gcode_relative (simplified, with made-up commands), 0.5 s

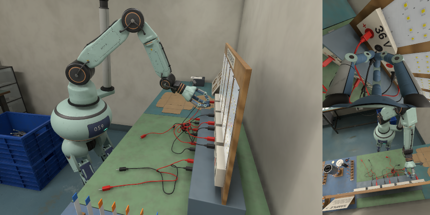R 542 364 172, 84 31 -44, 51 -74 44, 3, tips 0 -12 145, 3 2 141, -10 8 145. Base. Camera 860 -543 556, -52 75 -40, 82 57 -1

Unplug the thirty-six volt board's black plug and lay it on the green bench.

G91 G1 X-6.5 Y-2.2 Z0.7 A0.0 B0.0 C0.0 S0.0
M100 (thumb) 0.0 -7.6 4.9
M100 (index) 8.1 5.6 8.5
M100 (middle) -9.2 1.8 8.0
